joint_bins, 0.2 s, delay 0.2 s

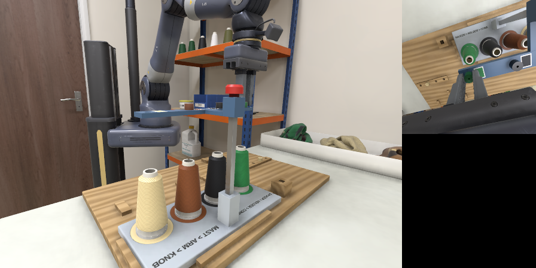R joints 61 40 63 1 77 -5, 319 -466 267, 1 1 -100, -83 -55 -1, 17. Torso joints 546. Base. Camera 150 -935 284, 13 97 -21, 99 -13 2

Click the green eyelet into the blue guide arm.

128 128 127 129 129 127 66 128 128 128 128
